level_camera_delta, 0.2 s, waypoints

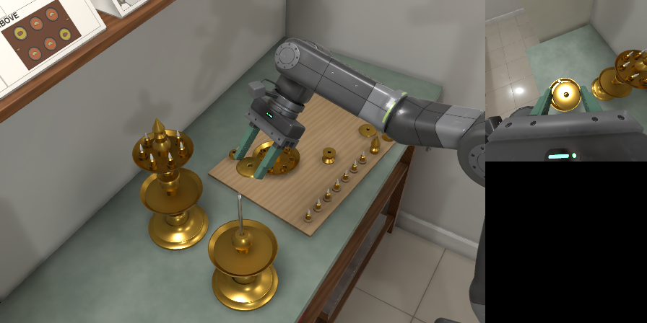R -14 740 717, -51 77 -38, -59 0 81, 55. Base. Camera 1912, -3 72 70, 100 4 0

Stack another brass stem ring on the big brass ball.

R485493476499506501490 B500499500
